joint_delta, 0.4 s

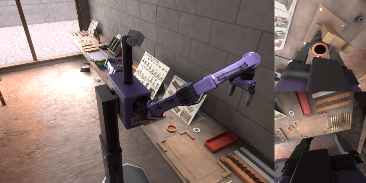R joints 159 42 26 60 79 137 125, 486 -472 557, 0 0 -100, 0 -100 0, 94. L joints 58 90 97 53 -51 -83 -83, 325 759 117, 0 0 -100, -93 -38 0, 67. Torso joints 812. Base. Camera -355 -1025 1131, 35 77 -52, 91 -42 -1

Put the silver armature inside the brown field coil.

R501501500500500500500500 L540544533555484425556500 B500500500
